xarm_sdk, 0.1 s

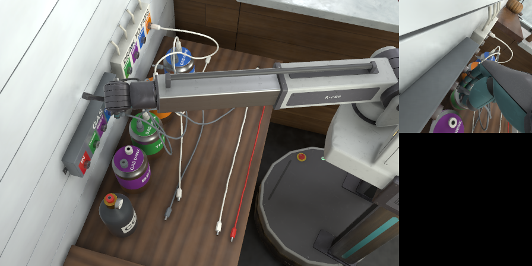R 729 448 1065, 13 23 -96, 36 -92 -16, 11, tips 12 34 121, 24 60 122, 6 60 123, -8 28 65, -17 31 56. Base. Camera 150 905 2155, 26 -42 -87, -85 -53 0
arm.set_servo_cartesian([728.8, 448.2, 1065.4, -170.3, -11.8, 19.4])
arm.set_gripper_position(104)
arm.move_thumb(12.4, 33.7, 121.1)
arm.move_index(23.9, 60.3, 122.0)
arm.move_middle(6.3, 59.8, 122.8)
arm.move_ring(-8.1, 28.3, 64.7)
arm.move_little(-16.6, 30.9, 56.2)
base.move(0.0, 0.0, 0.0)

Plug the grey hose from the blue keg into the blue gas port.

arm.set_servo_cartesian([733.1, 450.7, 1066.1, -170.3, -12.3, 19.4])
arm.set_gripper_position(0)
arm.move_thumb(16.7, 52.5, 114.2)
arm.move_index(22.5, 51.3, 119.3)
arm.move_middle(5.3, 47.7, 117.8)
arm.move_ring(-8.4, 28.5, 63.0)
arm.move_little(-16.0, 30.9, 57.0)
